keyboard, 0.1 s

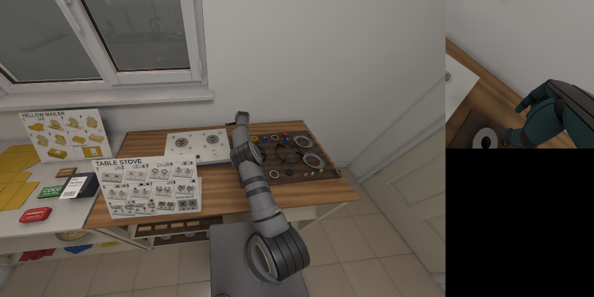R 98 639 730, 1 100 8, 11 -8 99, 17, tips 12 18 104, 12 60 105, 6 36 62. Base. Head -6 49. Camera 753, 0 75 66, 100 0 0

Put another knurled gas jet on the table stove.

B 0 -15 0.0
